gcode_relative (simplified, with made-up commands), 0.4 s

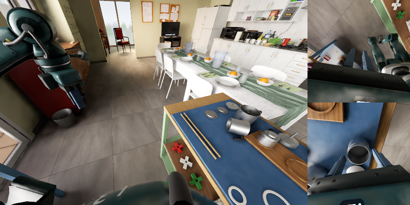R 171 -793 903, 0 2 -100, 74 -67 -1, 81. L 334 320 1095, -1 1 -100, -41 -91 0, 23. Base. Head 11 39. Camera 114 16 1315, 77 15 -62, 19 -98 0

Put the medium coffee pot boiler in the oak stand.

T1 G91 G1 X-0.1 Y-0.4 Z-0.6 A0.0 B0.0 C0.0 S40.7
